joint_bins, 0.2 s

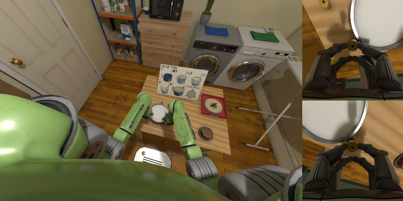R joints -25 -37 75 54 143 113 -130, 385 -53 872, -1 0 -100, 47 -88 0, 21, tips 18 -19 146, 18 19 146, -18 6 141, -18 -7 141. L joints -11 -44 77 59 37 -113 127, 388 138 873, 0 0 -100, -20 -98 0, 20, tips 19 18 146, 18 -18 146, -18 -7 142, -18 6 142. Torso joints 805. Base. Camera 98 18 1636, 49 13 -86, 26 -97 0

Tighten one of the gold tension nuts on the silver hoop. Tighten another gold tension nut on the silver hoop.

123 134 120 132 124 133 214 12 128 128 128 128 127 128 128 128 128 128 128 129 133 132 126 127 130 125 41 12 128 128 128 128 128 128 128 128 128 128 128 128 128 128 128 128
